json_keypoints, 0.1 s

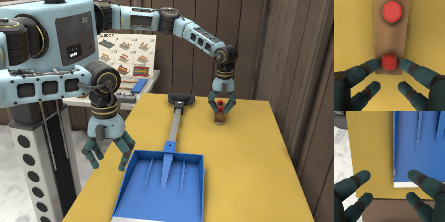R 358 -285 982, 0 0 -100, 99 17 0, 50, tips 19 -33 130, 19 33 131, -19 33 131, -19 -33 131. L 575 243 912, 0 0 -100, 98 17 0, 25, tips 19 21 131, 19 -20 131, -19 -21 131, -19 21 131. Base. Camera 659 -786 1409, -26 85 -45, 96 29 0
{"right": {"points": [358.1, -285.3, 1102.0, 323.5, -290.9, 982.0, 392.6, -279.3, 982.0], "thumb": [18.6, -33.3, 130.4], "index": [18.6, 32.9, 130.9], "middle": [-18.6, 32.8, 130.9], "ring": [-18.6, -32.7, 130.7]}, "left": {"points": [575.6, 242.8, 1031.8, 597.5, 246.9, 911.7, 553.3, 239.1, 911.8], "thumb": [19.0, 20.7, 130.7], "index": [18.6, -20.4, 130.6], "middle": [-18.6, -20.8, 130.7], "ring": [-18.6, 20.6, 130.5]}, "base": [0.0, 0.0, 0.000]}

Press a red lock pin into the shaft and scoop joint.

{"right": {"points": [358.1, -285.3, 1102.0, 323.3, -290.9, 982.0, 392.8, -279.3, 982.0], "thumb": [18.5, -33.5, 130.4], "index": [18.6, 33.1, 130.9], "middle": [-18.6, 33.1, 130.9], "ring": [-18.6, -32.9, 130.7]}, "left": {"points": [575.5, 242.7, 1031.0, 593.9, 246.2, 910.9, 556.9, 239.7, 911.0], "thumb": [19.0, 17.3, 131.1], "index": [18.6, -16.8, 131.0], "middle": [-18.6, -16.5, 130.9], "ring": [-18.6, 16.2, 130.8]}, "base": [0.0, 0.1, 0.000]}
